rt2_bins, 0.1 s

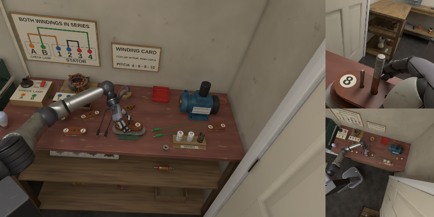R 17 -623 76, -49 -37 -79, -57 82 -3, 65, tips 12 0 105, 20 78 106, 5 78 105, -8 33 55. Base. Camera -467 -92 921, 36 -61 -71, -80 -60 12

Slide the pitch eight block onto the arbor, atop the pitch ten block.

0 131 129 131 128 128 128 51 128 128 128 128 128 128 128 128 128 128 129 129 128 128 128
